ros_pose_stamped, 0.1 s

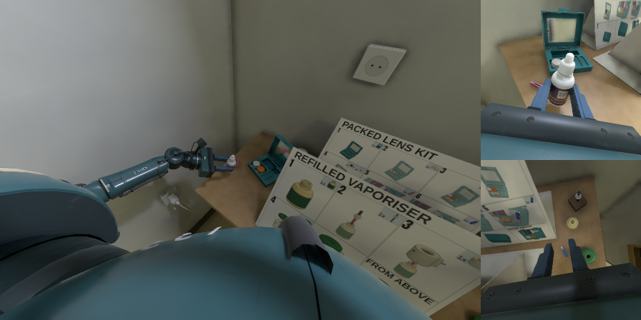R 301 -519 198, 43 -11 -89, -30 -95 -3, 28. L 492 189 69, 47 -78 -42, -88 -46 -12, 35. Base. Head 17 49. Camera 104 23 578, 63 19 -75, 29 -96 0
right_pose: {position: {x: 0.3012, y: -0.5186, z: 0.1978}, orientation: {x: 0.962, y: -0.149, z: 0.229, w: 0.021}}
right_gripper: {position: 0.0280}
left_pose: {position: {x: 0.4915, y: 0.1894, z: 0.0695}, orientation: {x: 0.704, y: -0.462, z: 0.485, w: 0.236}}
left_gripper: {position: 0.0347}
base: {forward: 0.0000, left: 0.0000, turn_left: 0.000}
head: {pan: 0.297, tilt: 0.854}

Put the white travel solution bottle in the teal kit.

right_pose: {position: {x: 0.2933, y: -0.5089, z: 0.1504}, orientation: {x: 0.962, y: -0.097, z: 0.254, w: 0.009}}
left_pose: {position: {x: 0.5003, y: 0.1748, z: 0.0779}, orientation: {x: 0.701, y: -0.520, z: 0.446, w: 0.198}}
left_gripper: {position: 0.0007}
base: {forward: 0.0002, left: 0.0002, turn_left: 0.000}
head: {pan: 0.296, tilt: 0.853}
